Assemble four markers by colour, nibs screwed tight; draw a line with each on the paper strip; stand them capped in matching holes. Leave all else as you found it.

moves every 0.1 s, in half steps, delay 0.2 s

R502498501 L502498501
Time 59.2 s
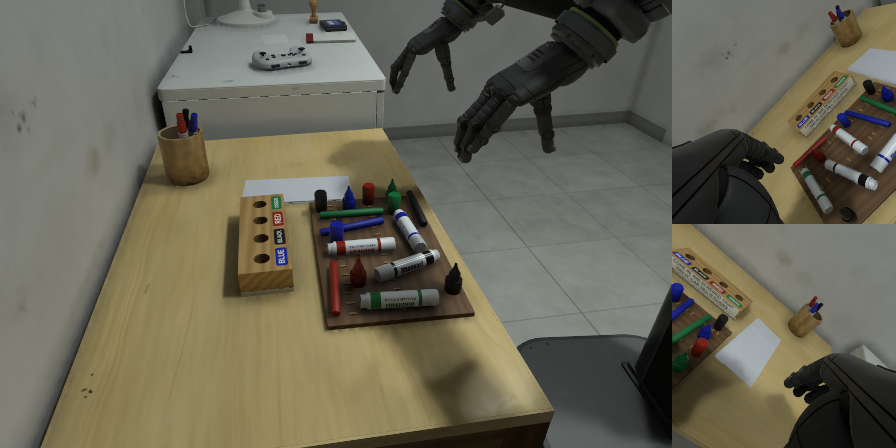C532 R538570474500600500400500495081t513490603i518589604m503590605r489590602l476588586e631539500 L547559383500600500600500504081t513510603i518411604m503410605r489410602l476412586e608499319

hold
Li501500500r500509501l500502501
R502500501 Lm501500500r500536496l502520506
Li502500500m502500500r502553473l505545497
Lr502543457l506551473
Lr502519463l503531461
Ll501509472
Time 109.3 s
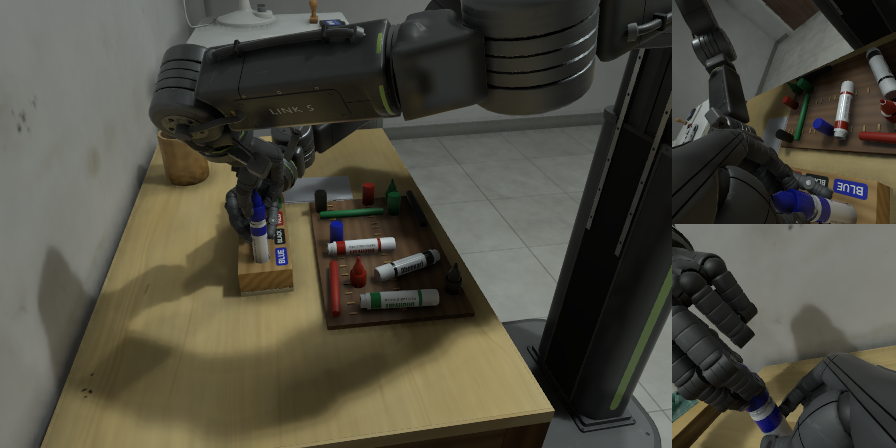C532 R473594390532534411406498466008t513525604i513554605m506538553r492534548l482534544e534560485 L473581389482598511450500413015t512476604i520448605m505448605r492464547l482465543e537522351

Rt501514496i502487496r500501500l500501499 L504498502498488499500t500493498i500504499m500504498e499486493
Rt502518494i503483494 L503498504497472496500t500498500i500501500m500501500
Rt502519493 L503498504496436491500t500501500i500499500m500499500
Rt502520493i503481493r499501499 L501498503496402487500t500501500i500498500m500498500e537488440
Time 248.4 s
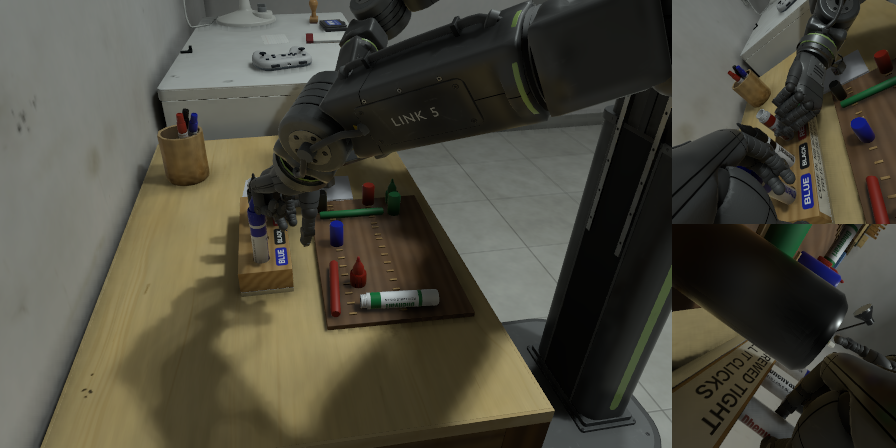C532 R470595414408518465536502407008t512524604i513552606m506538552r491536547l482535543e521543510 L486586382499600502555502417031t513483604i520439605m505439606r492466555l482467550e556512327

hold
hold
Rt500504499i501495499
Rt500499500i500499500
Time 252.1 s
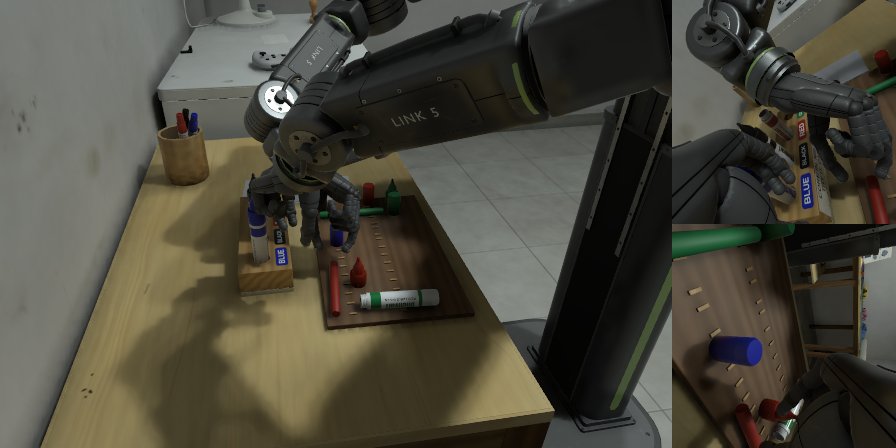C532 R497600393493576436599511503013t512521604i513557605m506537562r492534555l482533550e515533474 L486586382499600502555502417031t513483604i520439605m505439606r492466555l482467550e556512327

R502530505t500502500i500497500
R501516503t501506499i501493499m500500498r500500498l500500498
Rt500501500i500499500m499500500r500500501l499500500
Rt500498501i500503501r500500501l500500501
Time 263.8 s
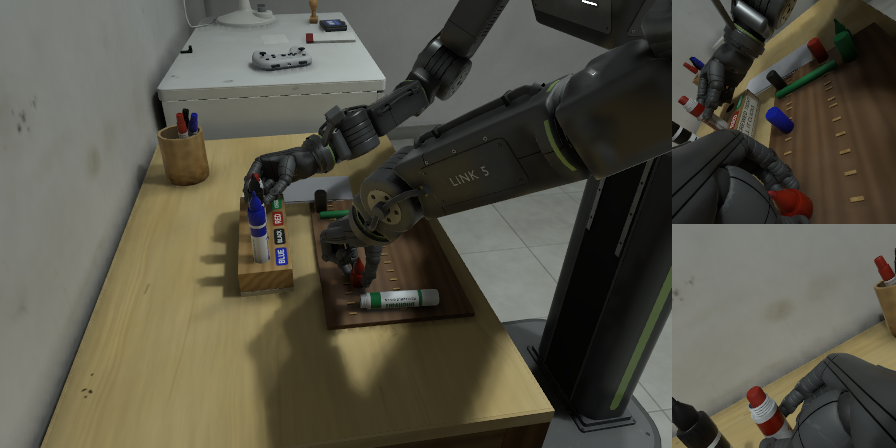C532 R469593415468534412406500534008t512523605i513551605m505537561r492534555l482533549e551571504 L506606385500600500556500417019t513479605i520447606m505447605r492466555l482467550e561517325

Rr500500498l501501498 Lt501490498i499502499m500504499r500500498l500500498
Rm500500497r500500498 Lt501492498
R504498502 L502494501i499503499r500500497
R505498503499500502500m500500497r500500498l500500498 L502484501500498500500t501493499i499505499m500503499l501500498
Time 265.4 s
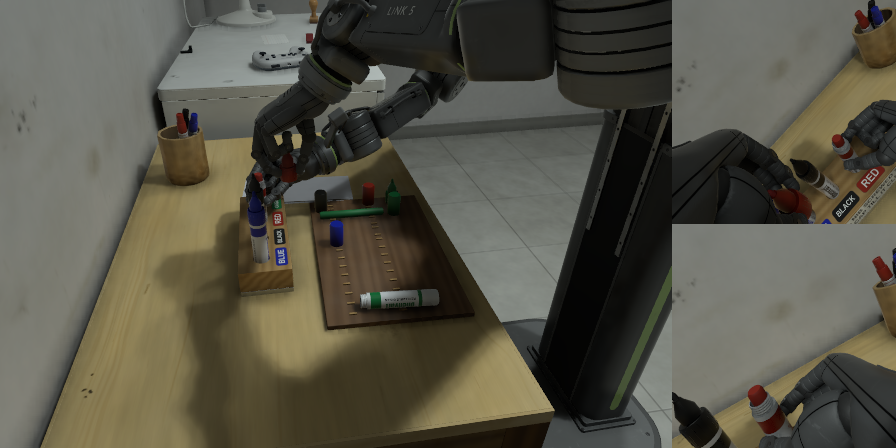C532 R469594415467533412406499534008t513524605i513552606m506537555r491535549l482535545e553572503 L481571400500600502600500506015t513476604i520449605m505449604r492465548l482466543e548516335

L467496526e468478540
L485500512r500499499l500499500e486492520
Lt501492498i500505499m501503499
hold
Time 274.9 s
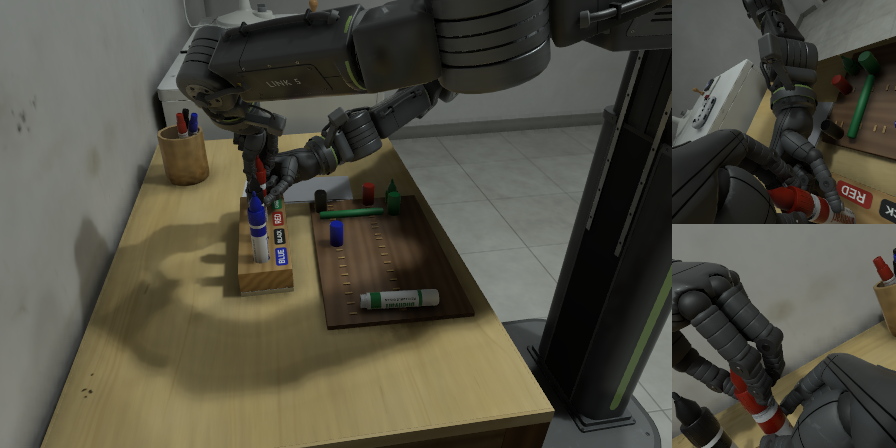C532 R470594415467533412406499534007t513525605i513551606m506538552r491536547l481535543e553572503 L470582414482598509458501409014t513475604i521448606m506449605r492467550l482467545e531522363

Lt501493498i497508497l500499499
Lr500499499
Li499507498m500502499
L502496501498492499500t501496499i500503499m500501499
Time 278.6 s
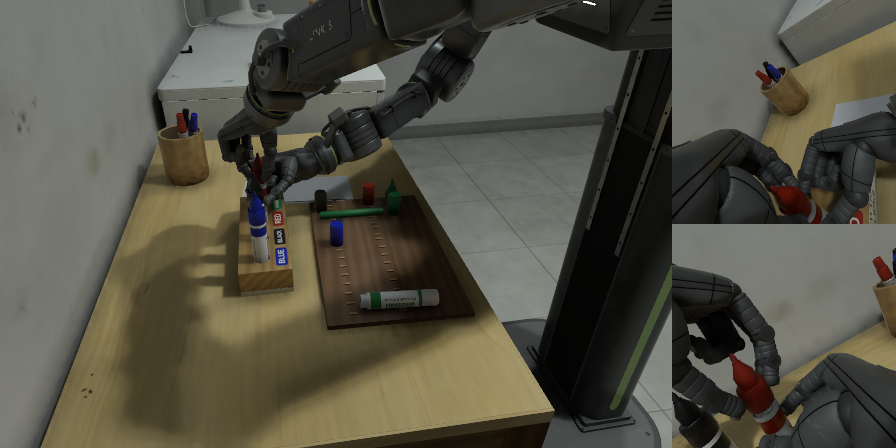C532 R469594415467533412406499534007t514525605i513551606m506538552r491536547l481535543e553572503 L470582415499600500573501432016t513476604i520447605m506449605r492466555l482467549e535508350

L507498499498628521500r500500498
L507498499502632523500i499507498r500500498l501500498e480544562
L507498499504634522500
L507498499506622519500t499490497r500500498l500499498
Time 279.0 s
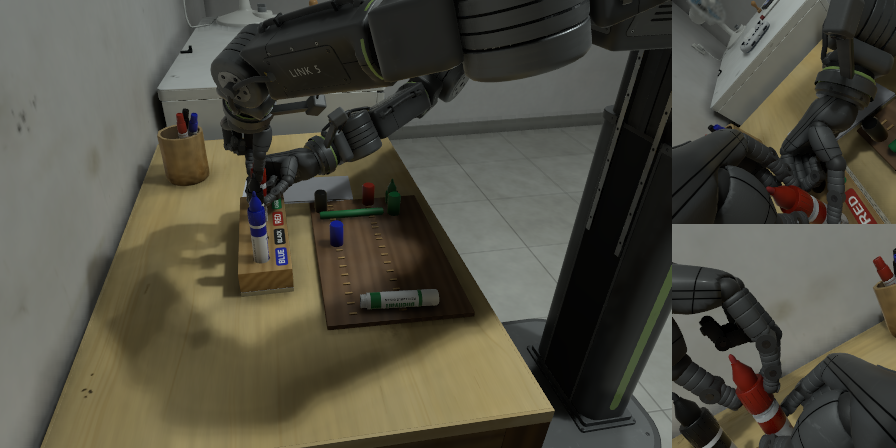C532 R469594415467533412406499534007t514525604i513551605m506538552r491536547l481535543e553572503 L470582415489599499514501401014t513475604i520447605m504450606r492466551l482467547e535519353

L506496501504582513500
L504496500504542506500
L504496500501514503500t499493498i499506498m501505497r500499498l500499498
Lt500494498i499505498
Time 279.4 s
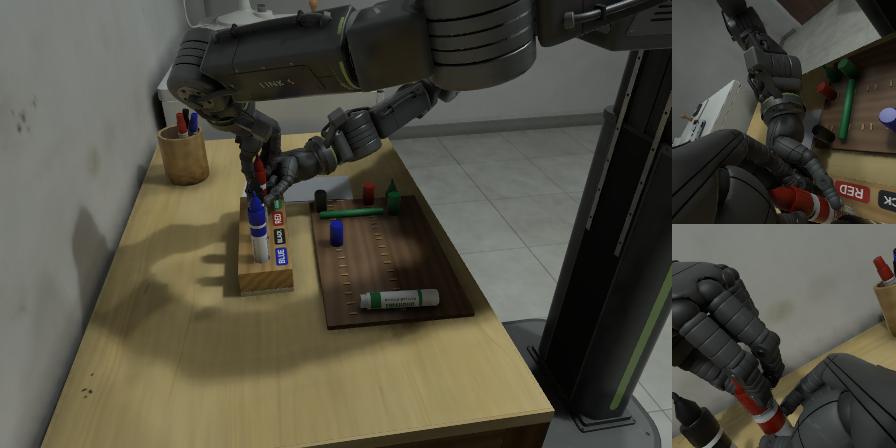C532 R469594415467533412406499534007t514525604i513551605m506538552r491536547l481535543e553572503 L470582415482597513447501415014t513475604i520447605m504450606r492466549l482466545e530522366

hold
Li499504499r499499499
hold
L503498499500496500500t500495499i499502500m500503499
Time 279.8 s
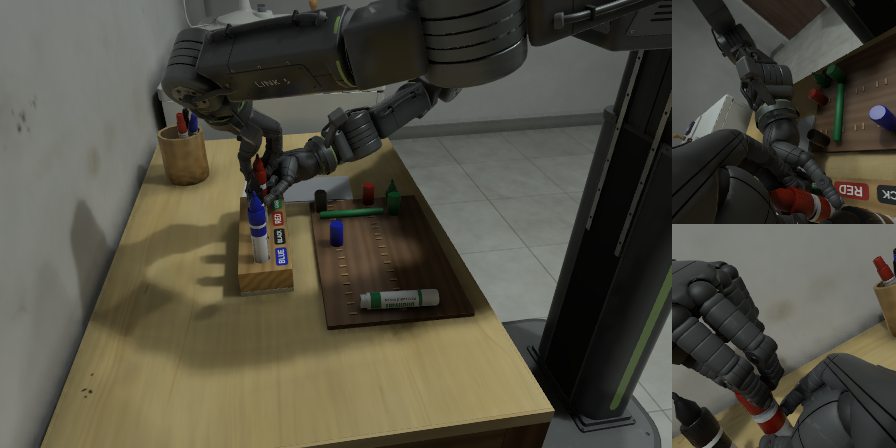C532 R469594415467533412406499534007t514525604i513551605m506538552r491536547l481535543e553572503 L470582415482597515442501418015t512476604i520448605m506450606r492465548l482465543e530522367

L503498499498486499500t500499500i500501500m500501500r501500500
L502498501497466496500t500501500i500500499m500499500
L501498503494430490500t500502500i500499499m500499499e517490446
L501498503495398484500t500502500i500498500m500499499
L501496503498376481500t500503500i500498500m500499499
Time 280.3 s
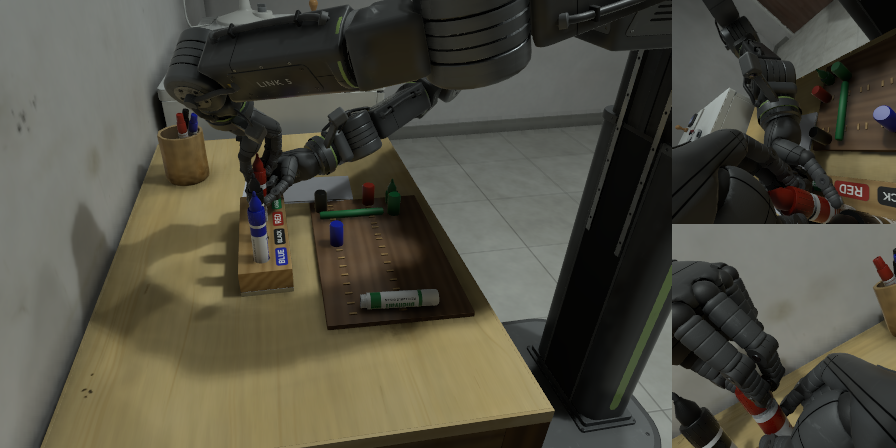C532 R469594415467533412406499534007t514525604i513551605m506538552r491536547l481535543e553572503 L470582415481598512449501414017t512477604i520446605m506448607r492465547l482465543e531522365

L501496503503370481500i500497500m500499499e522458435
L501496503507374481500t500501500
L501496503511380483500i500499500
L501496503512388486500i500501500
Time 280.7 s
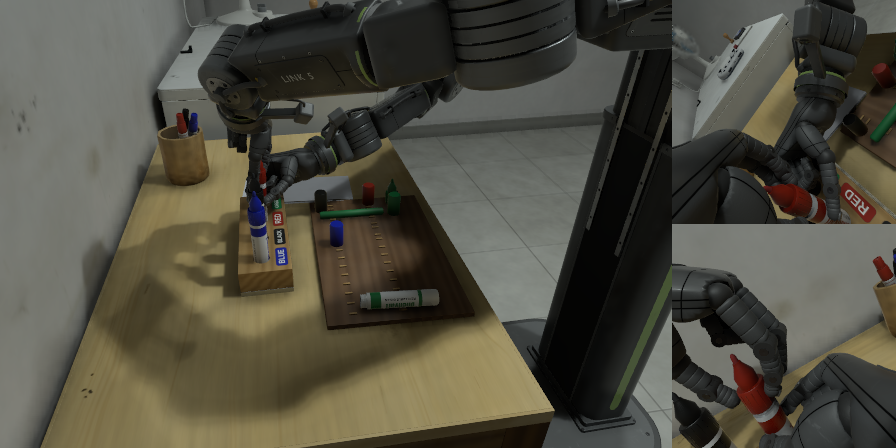C532 R469594415467533412406499534007t514525604i513551605m506538552r491536547l481535543e553572503 L470583414488599499511500401023t512480604i520443605m506445606r492465547l482465543e535518353

L505496503514396487500m500498500r499501501l500500501e493454501
L505498503515396488500i500500501m500496500r499501503l500501503e503504495
L502498501516388490500r500502504l501502503
L499496497519376494500i500499500m499498500r500501505l500501504
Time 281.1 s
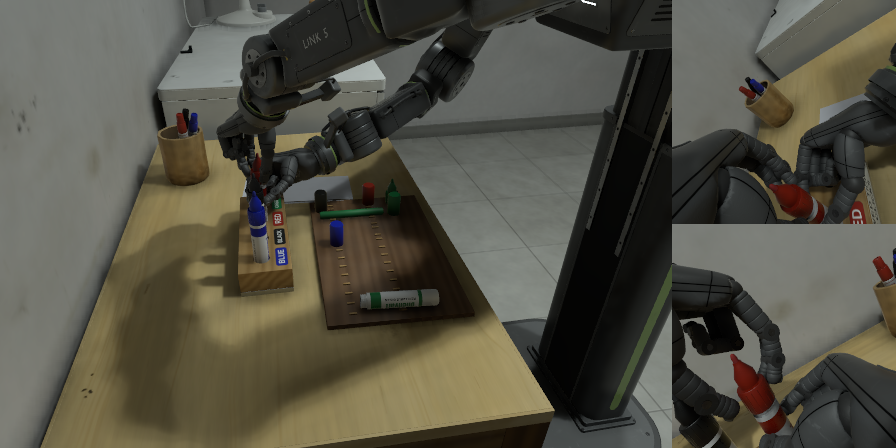C532 R469594415467533412406499534007t514525604i513551605m506538552r491536547l481535543e553572503 L470582415499600499570501429023t512480604i520443605m506445605r492465547l482465543e534507351

L497494496521368499500
L499496497520378501500r500499503l500500503
L501496498513416502500i500499500r500500502
Lr500500502
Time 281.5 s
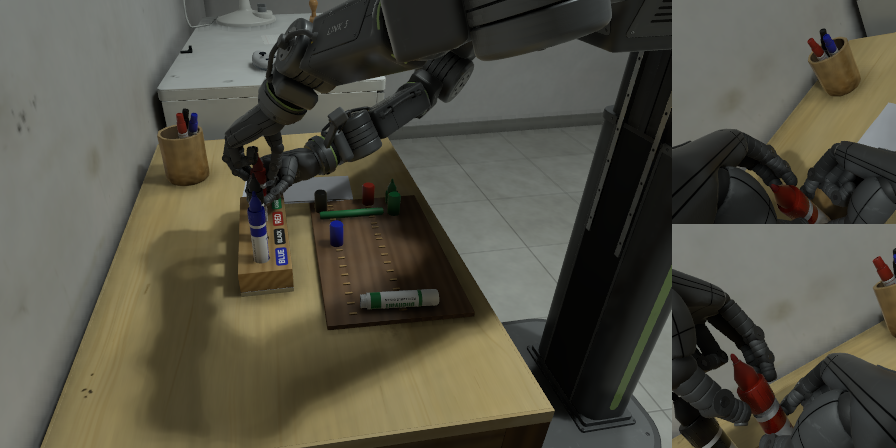C532 R469594415467533412406499534007t514525604i513551605m506538552r491536547l481535543e552572503 L470582415501599510599500489025t512480604i520442605m505442605r492467553l482467547e536514350

Ll500500501
L502500501
hold
Lm500501500
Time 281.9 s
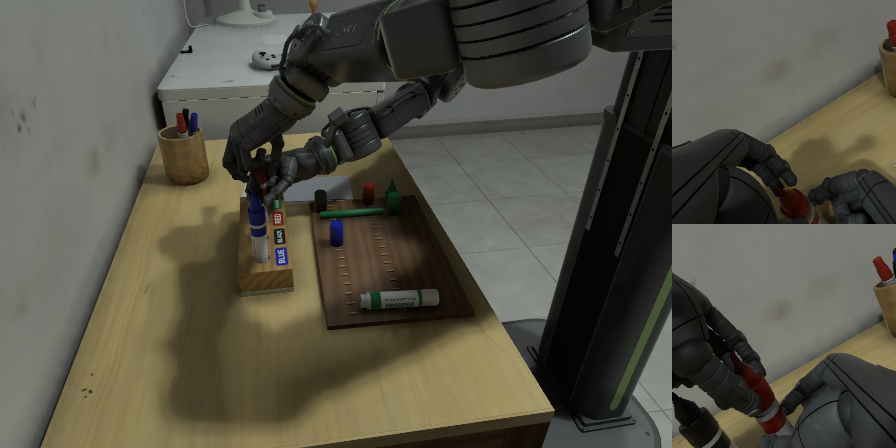C532 R469594415467533412406499534007t514525604i513551605m506538552r491536547l481535543e552572503 L470582414496599515597500525026t512480604i520442605m505442605r492466555l482467549e535519352

L502498501500502500500t500496500i500504500m500505500
L502498501500504500500
L502498501497512501500i500504500m500505500
L502498501497520501500t500502500i500504500m500505500e500488496
L502500501493548501500i500504500m500505500
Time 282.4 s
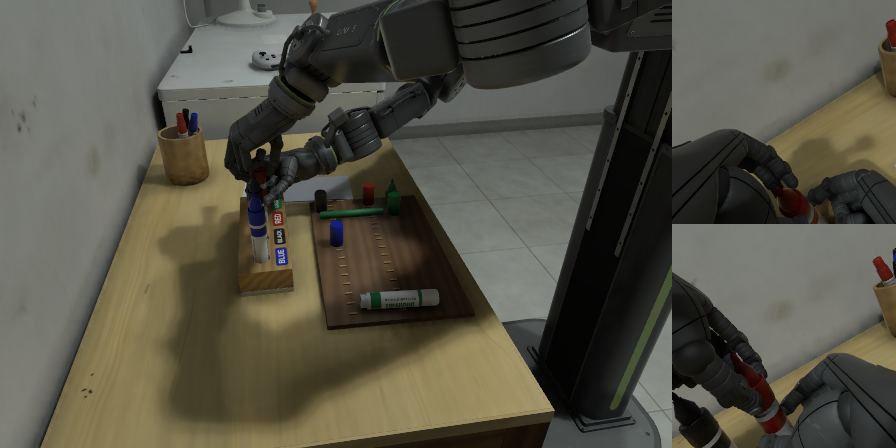C532 R469594415467533412406499534007t514525604i513551605m506538552r491536547l481535543e552572503 L470582415496599515597500524020t512478604i520445605m505446605r492466555l482467550e535519352

L501500503487584500500i500504500m501500500
L503500504483612503500i500505500e502456483
L504498505481624506500t501496500i499502500m500503499
L504498505484620510500t501491498i498504498m499506498r500500498l500500499e490444506
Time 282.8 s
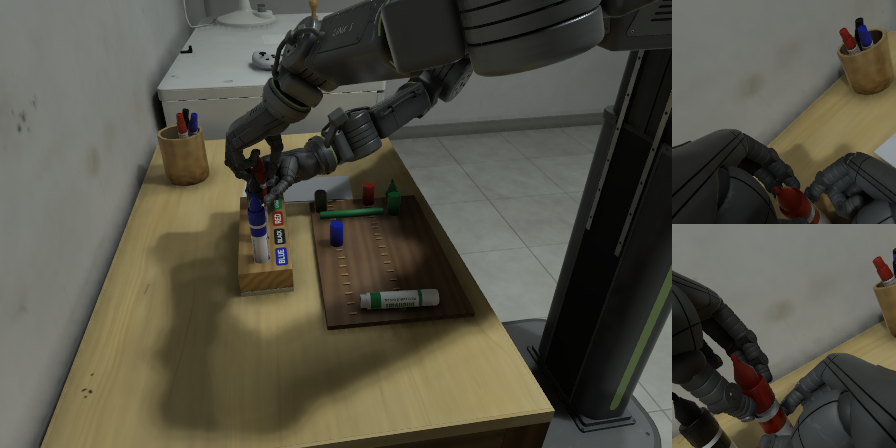C532 R469594415467533412406499534007t514525604i513551605m506538552r491536547l481535543e553572503 L470582415501599510600500491019t512480604i521448606m505448606r492466555l482467550e536516350

L504498502486612513500t501486497i498506497m499509497l501500498
L502496501490606515500t501489497r500500497
L502496501492610516500l501500498
L504498500494618517500t500490497r500500498l500500498
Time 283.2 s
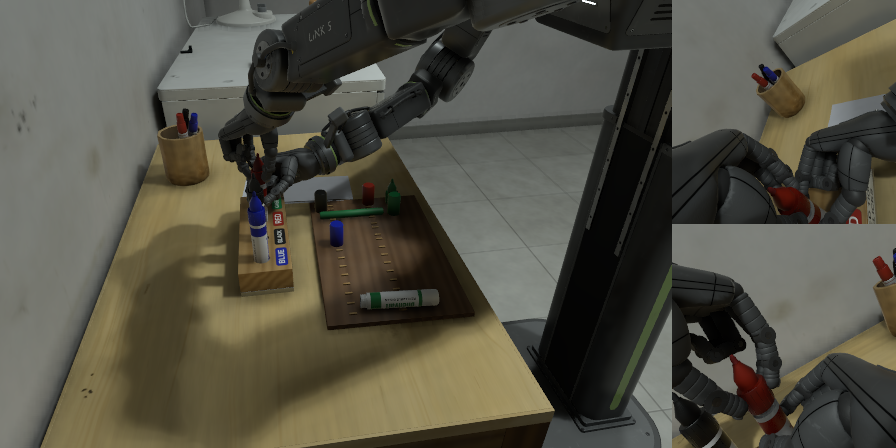C532 R469594415467533412406499534007t514525604i513551605m506538552r491536547l481535543e553572503 L470583415500600500576500435015t513476604i520448605m505448606r492466554l482467549e535508350

L506498501497628519500t499490497r500500498l500500498
L506498501501632521500t498490497r500500498l500500498
L507498499505634521500e472532578
L507498499508630520500r500500498l500500498
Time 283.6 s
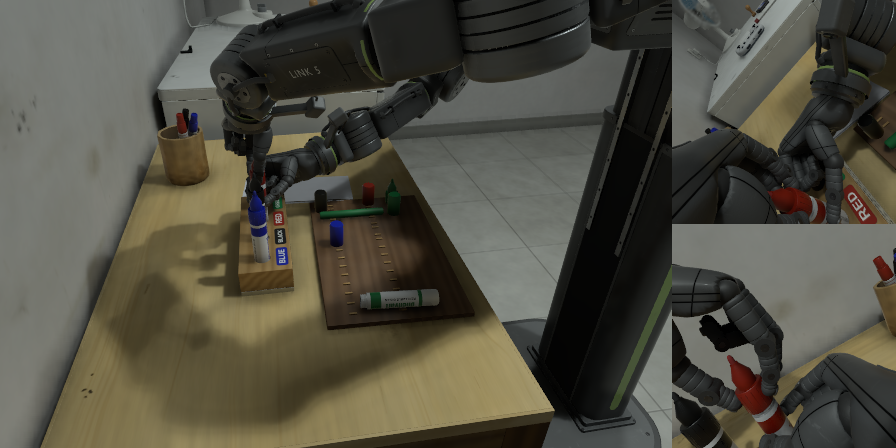C532 R469594415467533412406499534007t514525604i513551605m506538552r491536547l481535543e553572503 L470583414488599499510500401015t514476604i520448605m505449606r492466551l482467546e535517352

L506496501506594514500
L505496503505552507500
Lr499499499l500499499
L504496500500506500500t499492498i499505499m500507497
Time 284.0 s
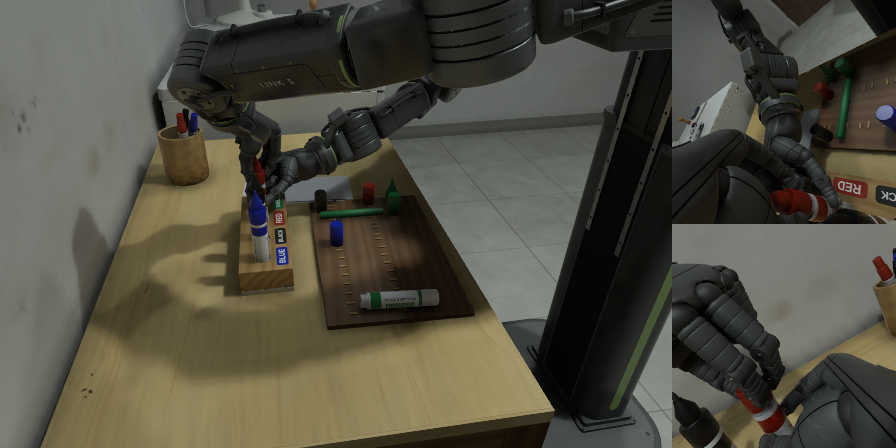C532 R469594415467533412406499535007t514525604i513551605m506538552r491536547l481535543e553572503 L470583415481597513447501415015t513476604i520448605m505449606r492466549l482467544e531522365

Lt499494498i500503499m500506497
Rt500519493 Lr500499499l500499499
L502498501498494499500t499496499i500502499m500503498
L502498501498484499500t500499500i499500500m500501500r500501500l500501500
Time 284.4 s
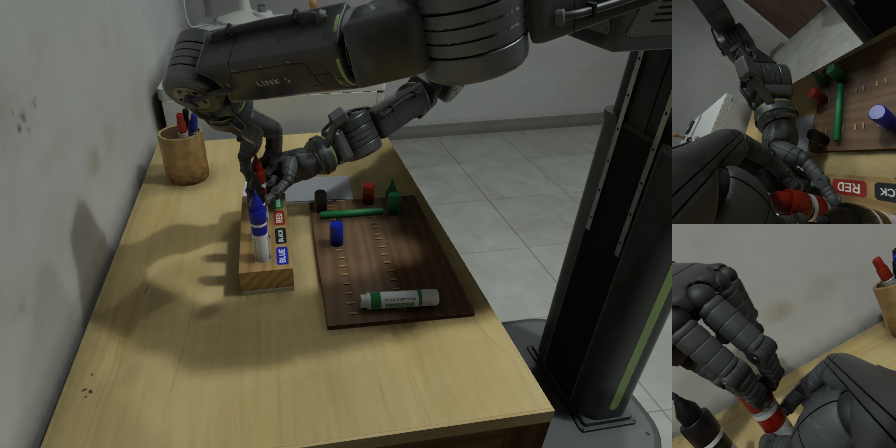C532 R470594415467533412406499534007t514525604i513551605m506538552r491536547l481535543e553572503 L470583415481597514443501418015t513476604i520448605m505449606r491466548l482466543e530522367

L502498501496460494500t500501500i499499500m500499500r500501501l500501501
L504498502497424489500t500501500i500498500m500498500e518490439
L502498501497392483500t500502500i500498500
L501496503498374481500t500503500i500497500m500498499e524464427
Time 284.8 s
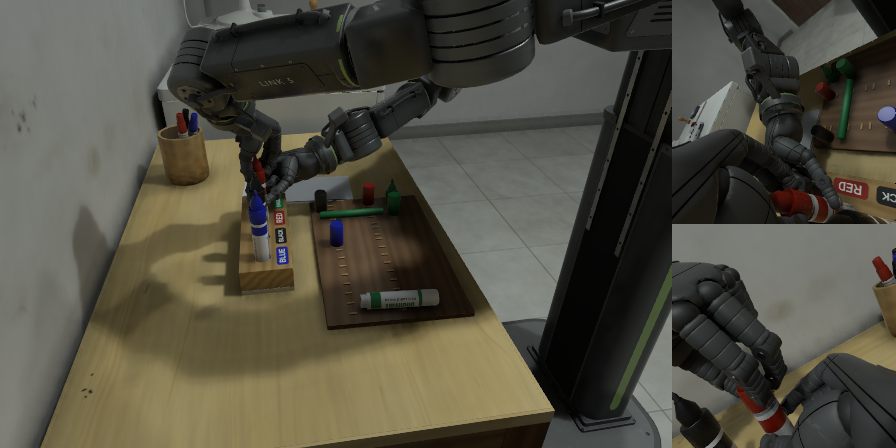C532 R470594415467533412406499534006t513526604i513551605m506538552r491536547l481535543e553572503 L470583415482598510455501411018t513478604i520447605m505447606r492466548l482466543e531522365

L503498504504372479500t500502500i500497500m500498499
L501496503507378481500t500499500i500498500e508434463
L501496503511386483500t500499500
Re499500497 L501496503511398488500i500499500m500496500r500500502l500500502e481394519
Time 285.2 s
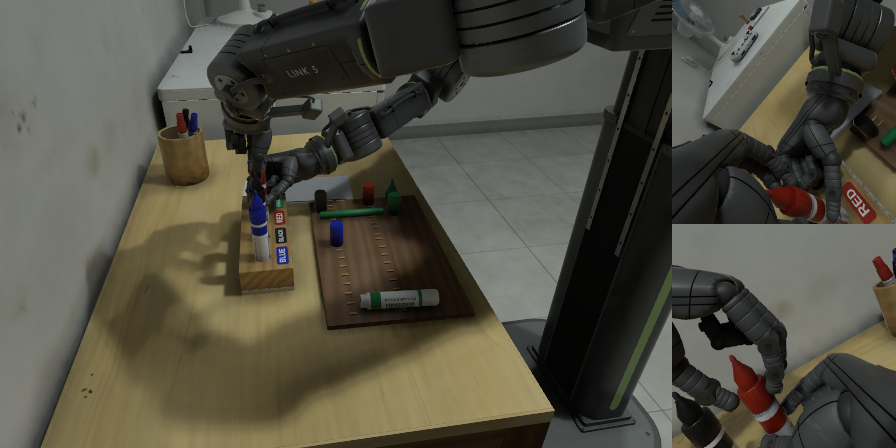C532 R470594415467533412406499534006t513526604i513551605m506538552r491536547l481535543e553572503 L470583415489599498515500401023t513480604i520444605m505445606r492466548l481466544e534517353

L504498502511408488500t500501500m500497500r500499504l501500503e482416527
Re498500499 L504498500513414488500t500501501r500500504e496472507
L504500500514402489500l501502503e512546481
L501498498517386493500r500500502l500501503e511564483
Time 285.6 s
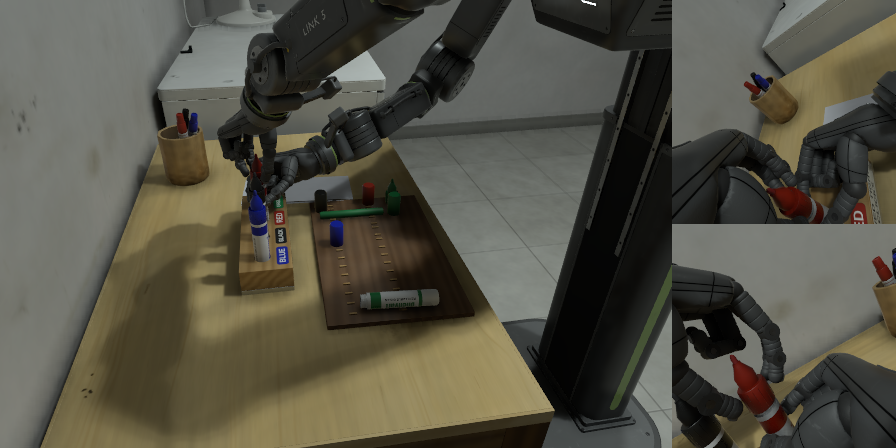C532 R470594415467533412406499534006t513526604i513551605m506538552r491536547l481535543e553572503 L470583415499600500574501433025t513479604i520442605m505441605r492466551l482466546e533501353

L496496494519372498500i500499500r500500502l500501502
L496494494520370501500
L499494497516400504500r500500502l500500501
L500496500510442503500
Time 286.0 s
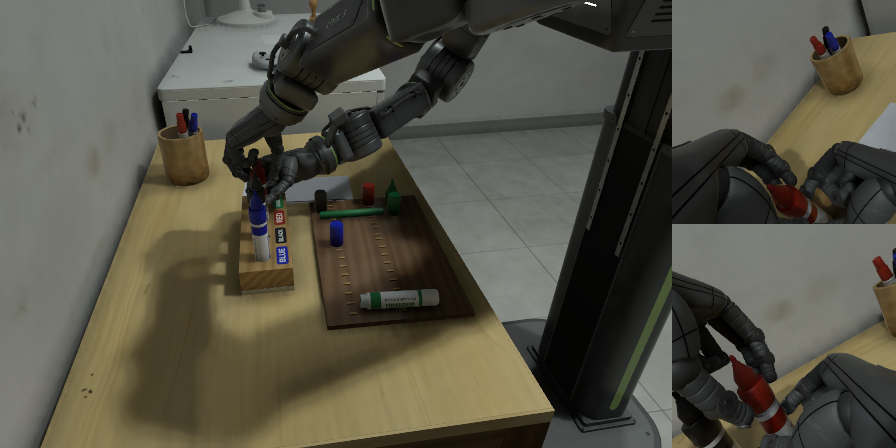C532 R470594415467533412406499534006t513526604i513551605m506538552r491536547l481535543e553572503 L470583415502600509598500482026t513480605i520442605m505441605r492466554l482467549e534508351

hold
L502500501500494500500
hold
hold
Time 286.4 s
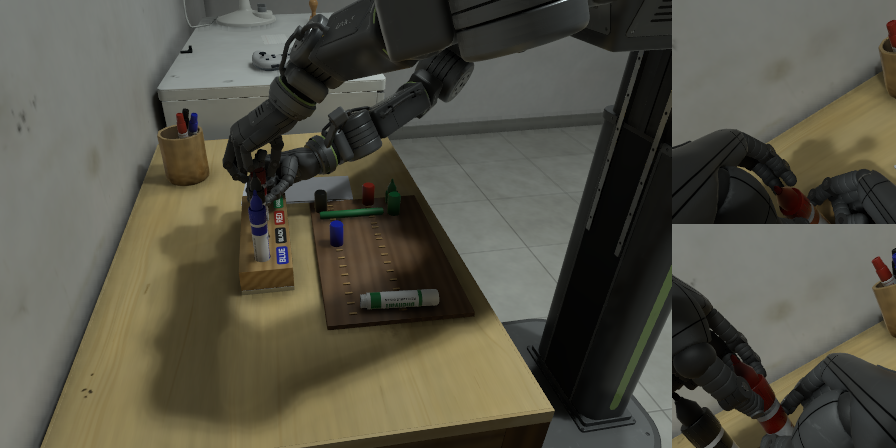C532 R470594415467533412406499534006t513526604i513551605m506538552r491536547l481535543e553572504 L470582415495599516597500526026t513480605i520441605m505441605r492466555l482467550e534514353

L503498499500502500500t500495500i500503501m500505500
Rt502519493i503480492 L503498499498506499500t500494500i500504501
L502498501498514499500t500494500i500505500m500506500e497488501
L500498500496526500500t500499500i500507500m500506500
L501500503491560500500i500507500m500501500
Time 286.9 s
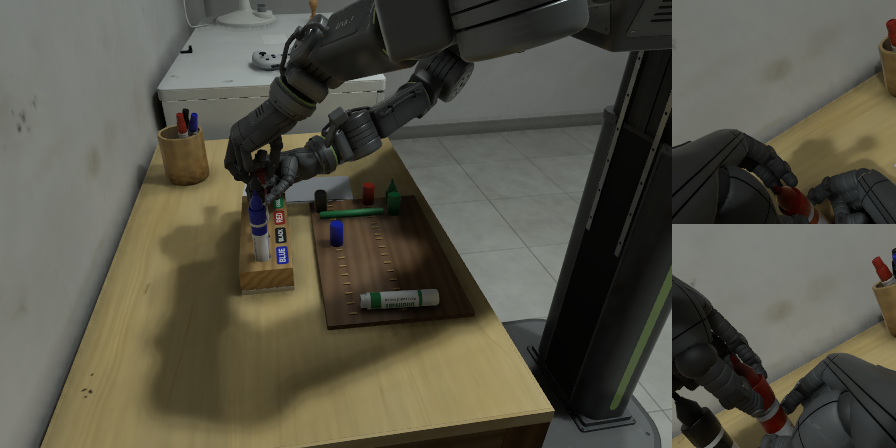C532 R470594415467533412406499534006t513526604i515551606m506538552r491536547l481535543e553572504 L470582415496599515597500525020t513477605i520443606m505445606r492466556l482467550e534514353

L501500503486594502500t500497499i500503499m500502499e503466486
Rt502518494i499480491 L503500504482616504500t500490498m500503499r500500499
L504500502483620507500t501485496i499503498m500505498r500500497l501499498
Rt503517494i500483493 L502498501486612511500t501483495i498506498m500507497
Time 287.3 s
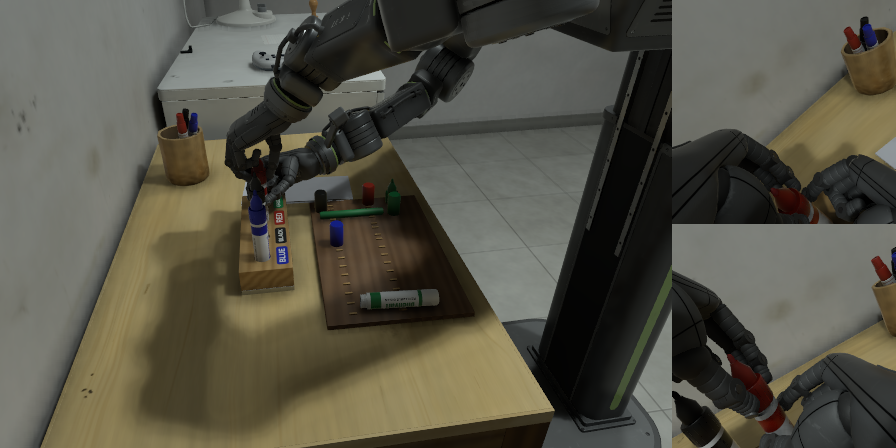C532 R470594415467533412406499534006t514526604i518551606m506538552r491536547l481535543e553572504 L470583415500599511600500495017t513477605i521449606m505447606r492466556l482467550e534510352

Rt504518494 L499496502489602512500t500486496i498508498l501500498
Rt504519493i503483493 L499496502491596513500m500508497r500500498l500500498
L502496501492604516500i499509497r500500498
L506496501494614517500t499487496r500500498l500500498
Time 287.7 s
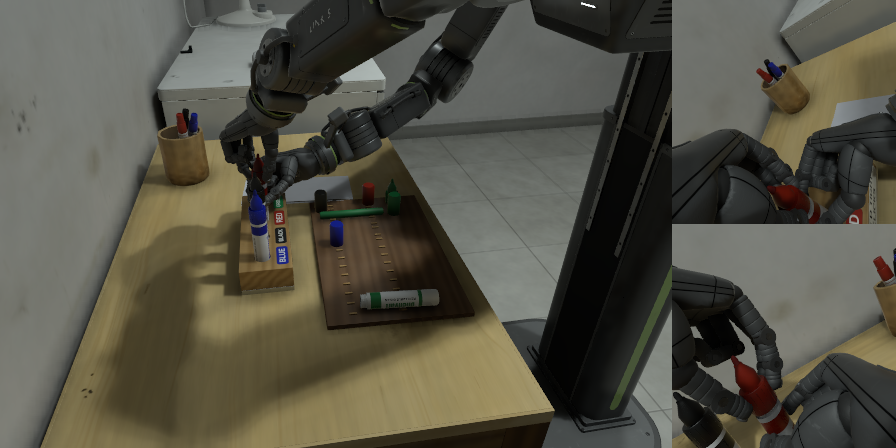C532 R469594415467533412406499534005t514526604i513550605m506538552r491536547l481535543e552572503 L470583415501600501580500440014t514474605i520447606m505447606r492466553l482467548e533503352

L507498499497624519500
L507498499501630521500r500500498l500499498e487562552
Rt502518494 L507498499503634520500
L507498499507632522500
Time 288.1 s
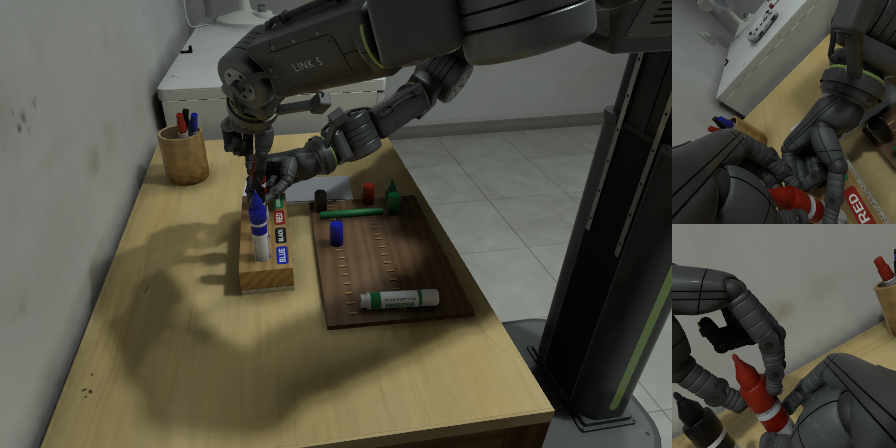C532 R469594415467533412406499534005t514526604i513550605m506538552r491536547l481535543e552572503 L470583415491600497531500405014t514474605i521447605m505447606r492466551l482467546e535516352

L507498499508600515500r500499498l500499498
L508498502
hold
L504498500500506500500t500491497i498506498m499507496r500499499
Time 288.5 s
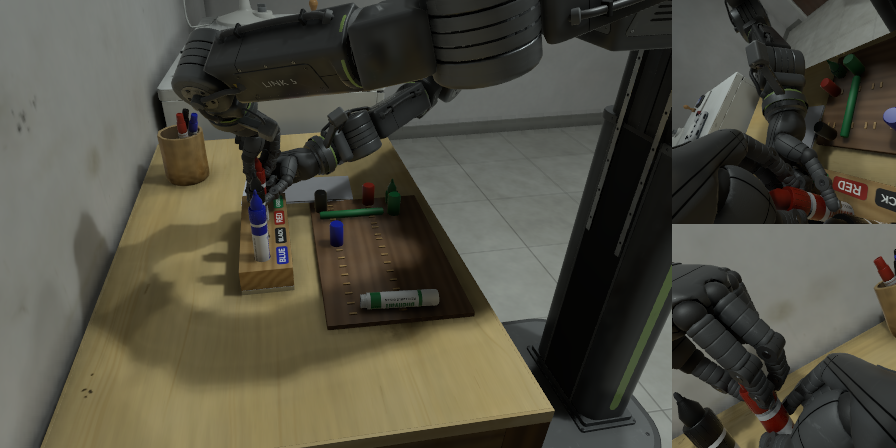C532 R469593415467533412406499534005t514526604i513550605m506538552r491536547l481535543e553572503 L470583415481597512451501413014t513474605i521447605m505447606r492466549l482466544e531522364

Li498505499
hold
Lm500507497r499499500
L504496502498496499500t500494499i500504499m500504498
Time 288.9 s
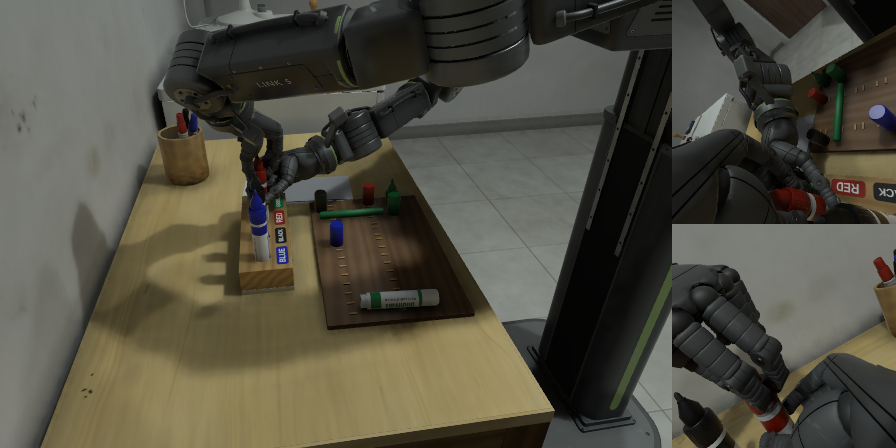C532 R469593415467533412406499534005t514526604i513550605m506538552r491536547l481535543e553572503 L470583415481597515443501418015t512474604i520447605m505447606r492465547l482465543e530522367

L504498502498484499500t500499500i500501500m500501500r500501500
L502498501496462494500t500501500i500499500m500499500r501501500
L502498501497426489500t500501500i500498500m500499500e519492440
L501498503497396485500t500502500i500498500m500498500
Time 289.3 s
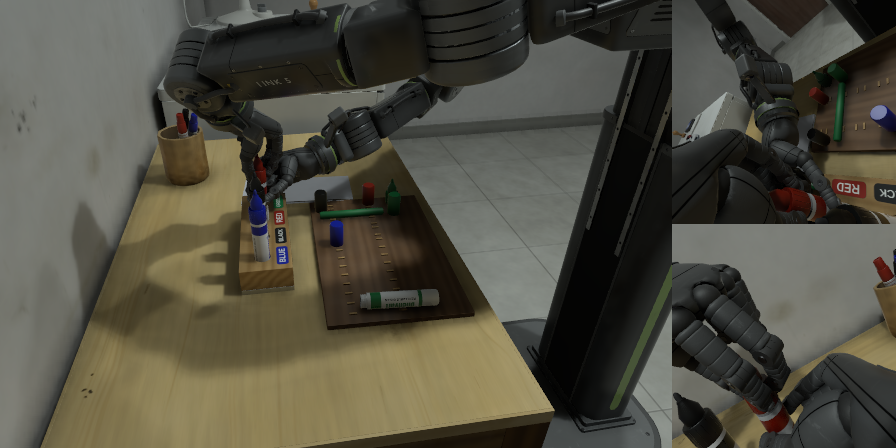C532 R469593415467533412406499534005t514527604i513550605m506538552r491536547l481535543e553572503 L470583415481597513445501417016t512475605i520447606m505446606r491464547l482465542e530522367

Rt501517493i503481492 L501498503498376481500t500503500i500498500m500498500e524468427
L503496504504372479500t500504500i499496500m500497499
L501496503507376481500i499496499e506434462
L501496503511384483500
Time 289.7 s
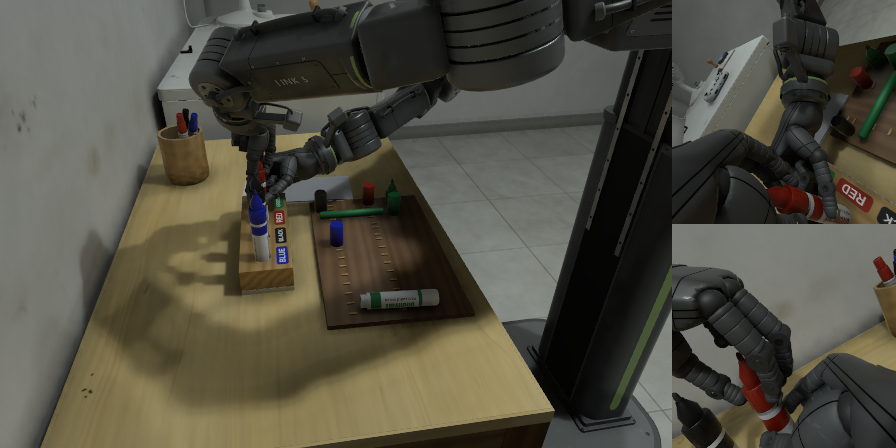C532 R469594415467533412406499534004t514527604i515550605m506538552r491536547l481535543e553572503 L470583415485599501493500400021t512477605i521444606m505443607r492465547l482465542e534520356

L502496501512392486500i500500499r500500501l500500501e492428498
L504498502514398487500i500501500r500502502l500501503e501474494
L504498502514398487500m500501500r499501505l501503504e507522490
Rt502517494 L502498501516388490500r499501504l500502504
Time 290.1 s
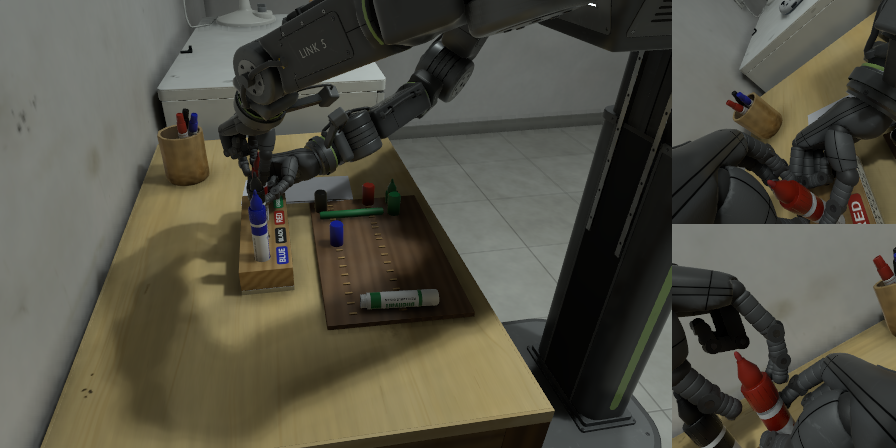C532 R470594415467533412406499534003t515527603i520548605m506538552r491536547l481535543e553572503 L470583415495600498553501415027t512480605i520440605m505441606r492465547l482465542e534507351

L498496499519376494500m501501500l500500503
L497496496519368498500r500500502l500500502
L499496497520378501500
Rt503518494i497482491 L501496498513416502500r500500502l500500501
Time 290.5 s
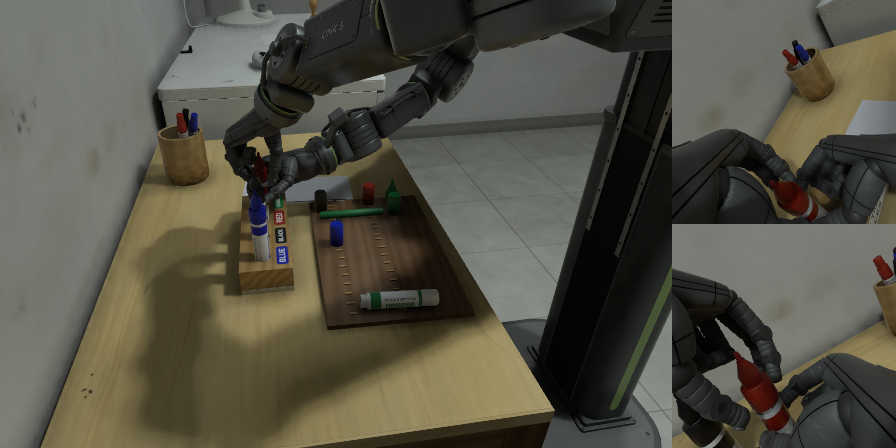C532 R470594415467533412406499534003t515527604i520548605m506538552r491536547l481535543e552572503 L471583415503600507595500470026t512480605i520441605m505441606r492466552l482467547e536512349

L502498501505456503500r500500502l500500501
Ll501500501
Rt503517494i501484493 Lr500500501l501500501
hold
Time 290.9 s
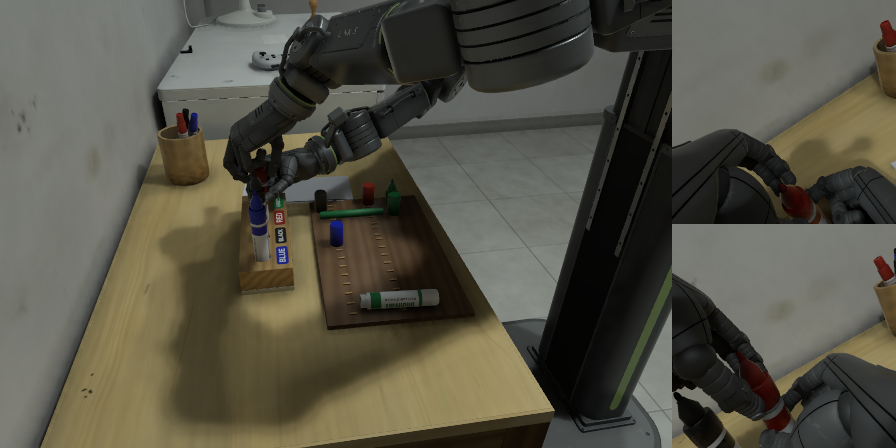C532 R469593415467533412406499534003t516528604i515548605m506538552r491536547l481535543e552572503 L470582415496599516597500524026t512480605i520441605m506442606r492466554l482467549e535519352

Lt501498500m500502500
L502498501500502500500t501495500i500504500m500506500
L502498501500506500500t500495500
L502498501498512499500t500495500i500504500m500506499e499490497
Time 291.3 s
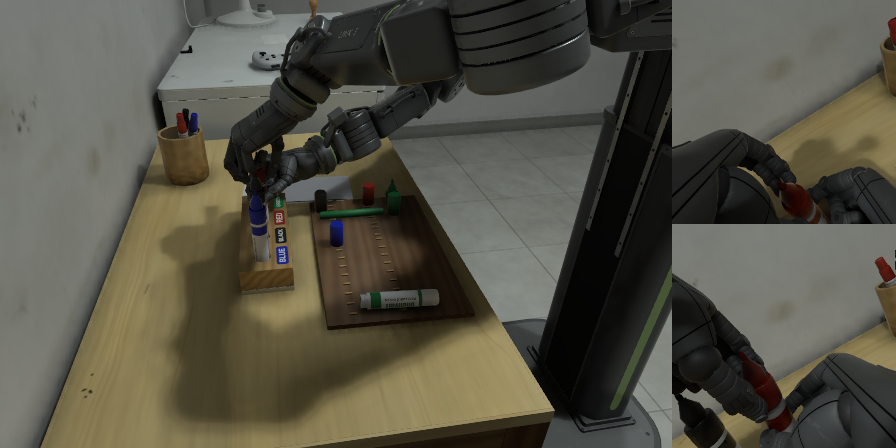C532 R469593414467533412406498534003t515528604i513549605m506538552r491536547l481535543e552572503 L470583415495599515597501526025t512480605i520441605m506442606r492466555l482467550e535520353

L501498503496520498500t500501500i500504501m500506500
L501498503491548500500i500504500m500505500
L500498504486584502500t500496499i500501500m500500499e506468480
L502498505482614504500t501490498i500503499m499502498r500500499l500500499
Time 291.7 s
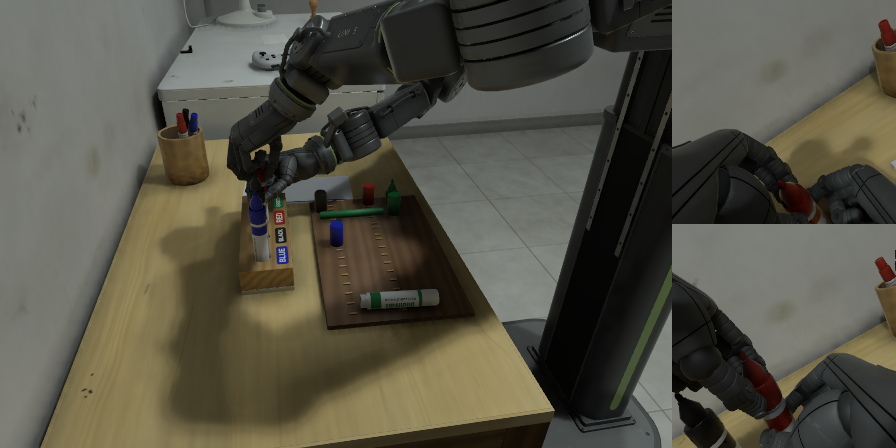C532 R469593414467533412406498534003t515528604i513549605m506538552r491536547l481535543e552572503 L470583415497599515598500520017t513477605i520445606m506449605r492466555l482467550e535518352

Rt502516494 L505500507481628506500t501485496i499505498m499504497r500500498l500500498
L504498506484624510500t501487496i499508497m500507497r500500497e486448509
L502496505486614513500i499509497l501500498
L501496507490608515500m500508497r500500498l501500498
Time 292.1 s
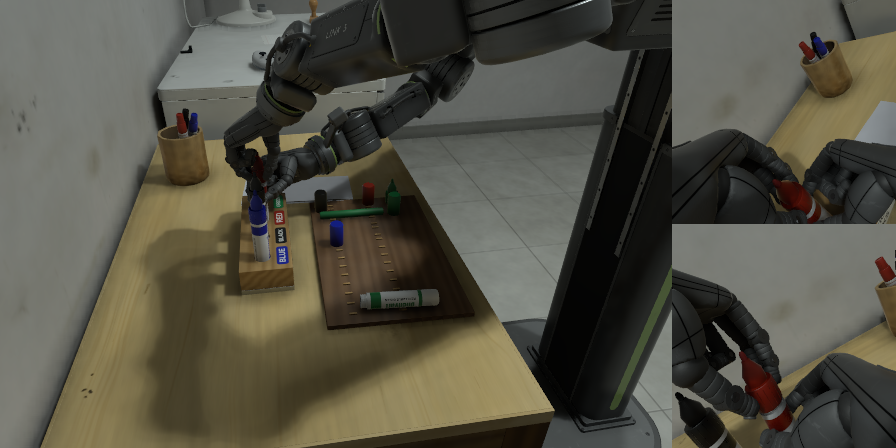C532 R469593414467533412406498534003t515528604i513549605m506538552r491536547l481535543e553572503 L470583415502600505593500464014t513473604i520444606m505449605r492466554l482467549e536512349

L504496506492612516500r500500498
L506496505494620517500r500500498l500500498
L507496504496628521500
L508496502500632522500r500500498l500500498e481548560
